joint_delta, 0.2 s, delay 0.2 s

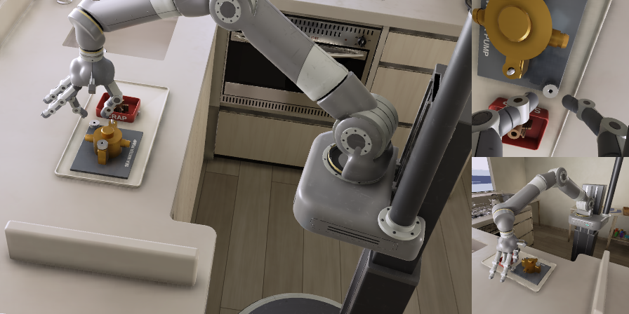R joints 11 56 7 64 -27 72 -46, 759 -84 67, 0 0 -100, 92 39 0, 34, tips 0 -30 176, 30 123 159, 0 27 178, -30 124 157. Torso joints 845. Camera 110 1155 1150, 15 -74 -66, -95 -29 11

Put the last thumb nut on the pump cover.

R500500500504502492503501t500500500i500502498m500500500r500499500
